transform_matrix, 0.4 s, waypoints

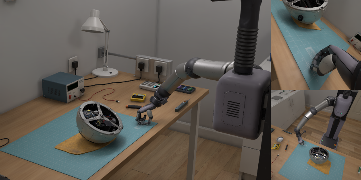R 574 -296 751, -15 31 -94, 90 43 0, 0, tips 14 32 90, 16 45 92, 5 36 60, -8 35 53. Camera -300 1353 1643, 46 -82 -36, -87 -50 2
matrix: -0.404 0.903 -0.147 0.574 0.847 0.430 0.312 -0.296 0.345 0.001 -0.939 0.751; gripper: 0.000; thumb: 0.014 0.032 0.090; index: 0.016 0.045 0.092; middle: 0.005 0.036 0.060; ring: -0.008 0.035 0.053

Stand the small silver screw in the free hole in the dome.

matrix: -0.404 0.903 -0.147 0.574 0.847 0.430 0.312 -0.296 0.345 0.001 -0.939 0.759; thumb: 0.015 0.033 0.090; index: 0.016 0.043 0.091
